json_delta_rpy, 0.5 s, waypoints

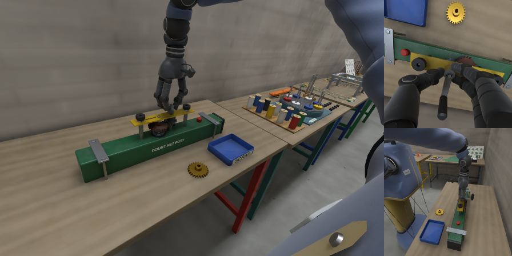R 681 -179 185, 0 0 -100, -19 98 0, 11, tips 0 -18 176, 15 15 177, -15 17 177. Camera 152 163 472, 65 -56 -51, -60 -79 11

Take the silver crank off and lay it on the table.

{"arm": {"position": {"x": -8.2, "y": 20.1, "z": 64.8}, "rotation": {"roll": 0.0, "pitch": -0.1, "yaw": 0.0}, "grip": 0.00, "thumb": {"thumb_x": 0.0, "thumb_y": 25.3, "thumb_z": -12.9}, "index": {"index_x": 0.0, "index_y": -20.2, "index_z": -9.0}, "middle": {"middle_x": 0.0, "middle_y": -21.1, "middle_z": -9.2}}}
